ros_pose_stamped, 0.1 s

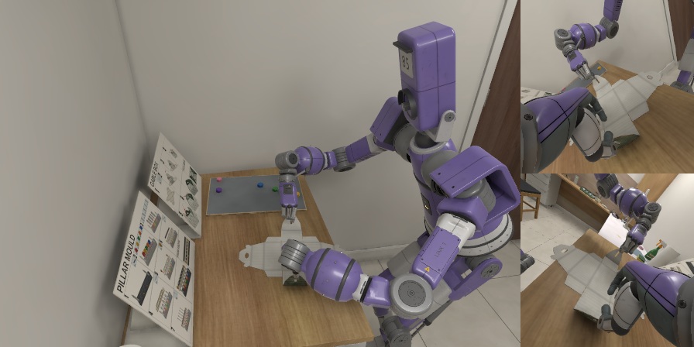R 458 -163 67, 2 9 -100, 15 98 9, 11, tips 17 28 107, 17 65 108, 6 44 74, -10 41 66. L 496 85 67, -1 -9 -100, 16 98 -9, 11, tips 17 -28 108, 18 -65 107, 6 -44 74, -10 -40 66. Base. Camera 690 869 948, -10 -84 -54, -99 13 -3
right_pose: {position: {x: 0.4582, y: -0.1626, z: 0.0675}, orientation: {x: 0.077, y: 0.996, z: 0.043, w: 0.004}}
right_gripper: {position: 0.0110}
right_thumb: {thumb_x: 0.0169, thumb_y: 0.0282, thumb_z: 0.1074}
right_index: {index_x: 0.0175, index_y: 0.0647, index_z: 0.1079}
right_middle: {middle_x: 0.0063, middle_y: 0.0437, middle_z: 0.0740}
right_ring: {ring_x: -0.0100, ring_y: 0.0407, ring_z: 0.0658}
left_pose: {position: {x: 0.4962, y: 0.0846, z: 0.0668}, orientation: {x: -0.079, y: -0.996, z: 0.043, w: 0.004}}
left_gripper: {position: 0.0110}
left_thumb: {thumb_x: 0.0168, thumb_y: -0.0282, thumb_z: 0.1076}
left_index: {index_x: 0.0176, index_y: -0.0646, index_z: 0.1075}
left_middle: {middle_x: 0.0064, middle_y: -0.0439, middle_z: 0.0739}
left_ring: {ring_x: -0.0100, ring_y: -0.0403, ring_z: 0.0661}
base: {forward: 0.0000, left: 0.0000, turn_left: 0.000}

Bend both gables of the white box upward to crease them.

right_pose: {position: {x: 0.4472, y: -0.1697, z: 0.0765}, orientation: {x: 0.078, y: 0.996, z: 0.044, w: 0.004}}
right_gripper: {position: 0.0125}
right_thumb: {thumb_x: 0.0170, thumb_y: 0.0264, thumb_z: 0.1083}
right_index: {index_x: 0.0171, index_y: 0.0648, index_z: 0.1080}
right_middle: {middle_x: 0.0063, middle_y: 0.0437, middle_z: 0.0739}
left_pose: {position: {x: 0.4879, y: 0.0943, z: 0.0756}, orientation: {x: -0.079, y: -0.996, z: 0.044, w: 0.004}}
left_gripper: {position: 0.0138}
left_thumb: {thumb_x: 0.0174, thumb_y: -0.0270, thumb_z: 0.1080}
left_index: {index_x: 0.0176, index_y: -0.0648, index_z: 0.1075}
left_middle: {middle_x: 0.0063, middle_y: -0.0440, middle_z: 0.0743}
left_ring: {ring_x: -0.0100, ring_y: -0.0403, ring_z: 0.0655}
base: {forward: -0.0002, left: 0.0001, turn_left: 0.000}
